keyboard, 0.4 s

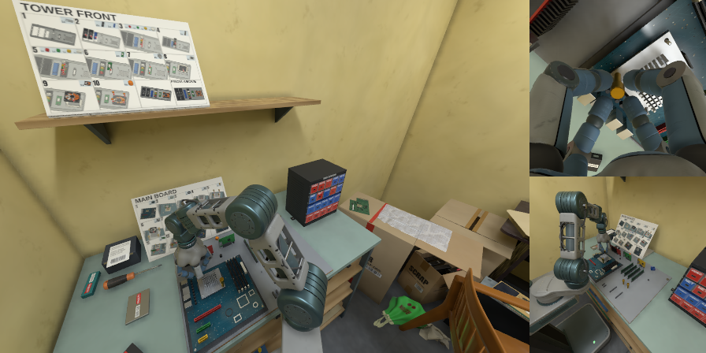R -265 652 423, 0 100 0, 60 0 -80, 23, tips 0 -21 157, 21 0 157, 0 21 157, -22 0 157. Base. Camera 739, 0 48 88, 100 0 0

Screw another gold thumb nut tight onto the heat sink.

> f1 q8
